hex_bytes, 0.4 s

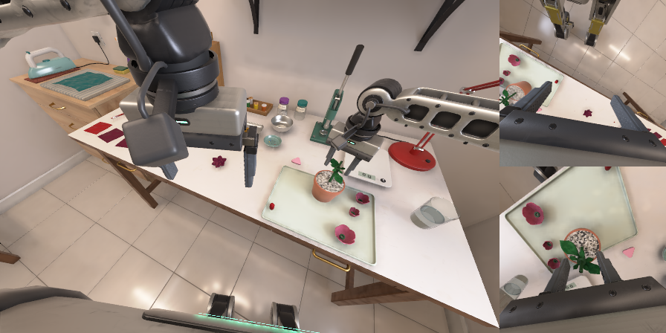R 261 371 326, 0 100 0, -76 0 65, 50. L -61 195 156, 0 100 0, -99 0 12, 110. Base. Camera 1306, 0 75 66, 100 0 0

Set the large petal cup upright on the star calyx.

9DA5FD7277EF7F07FE617800800800800800800000800800800
